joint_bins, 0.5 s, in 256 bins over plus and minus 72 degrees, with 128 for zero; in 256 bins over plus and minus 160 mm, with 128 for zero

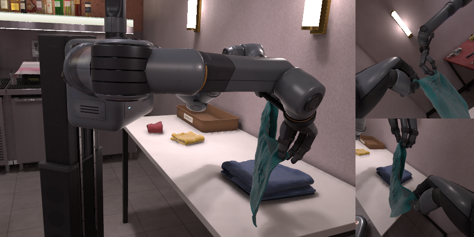R joints 77 70 -71 105 121 -51 -12, 555 -88 1095, -25 19 -95, 51 86 3, 0, tips 16 43 122, 24 57 125, 6 57 124, -13 52 121. L joints 25 48 -10 134 72 -63 2, 519 76 1195, 26 -40 -88, -49 73 -47, 0, tips 17 -43 121, 24 -57 124, 6 -55 123, -13 -53 121. Torso joints 727. Base. Camera 506 -885 1367, -27 93 -25, 96 29 4

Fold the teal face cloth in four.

136 144 115 151 96 153 170 0 128 128 128 128 128 128 128 128 128 128 127 128 126 128 121 132 98 127 151 0 128 128 128 128 128 128 128 128 128 128 128 128 128 128 128 128
